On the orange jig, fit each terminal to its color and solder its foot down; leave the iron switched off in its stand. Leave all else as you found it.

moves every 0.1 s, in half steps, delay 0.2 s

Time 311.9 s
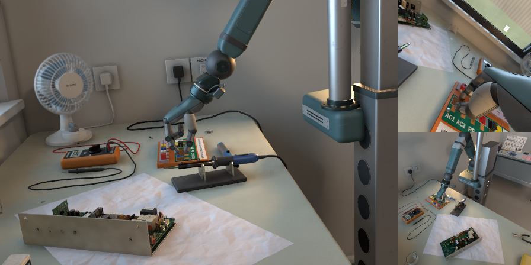C516 R478596549498599489400498501001t516535624i517558624m507545563e565477565

R498504500
R498506498
R498506498
R500502500
hold
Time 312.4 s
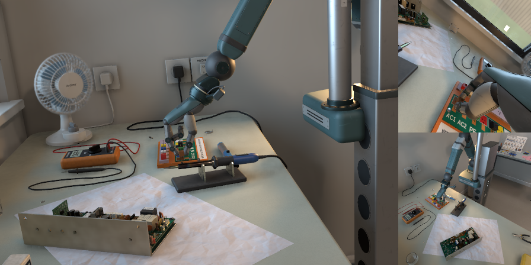C516 R478596548498599489400498501001t516535624i517558624m507545563e564477565

R500500502
R498500500
hold
R498500498
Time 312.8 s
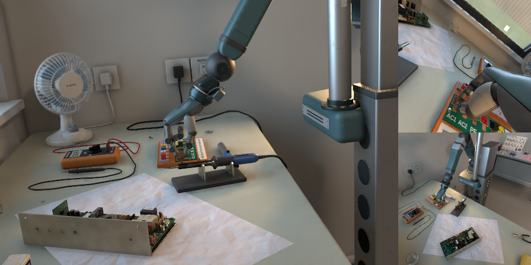C516 R478597548498599489400498501001t516535624i517558624m507545563e564478565

R500500498
R500502500
R500504500
R500506500
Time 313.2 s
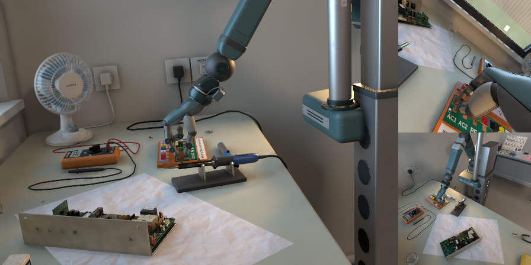C516 R478597548498599489400498501002t516535624i517557624m507545563e564478565

R500506500
R500504500
hold
hold
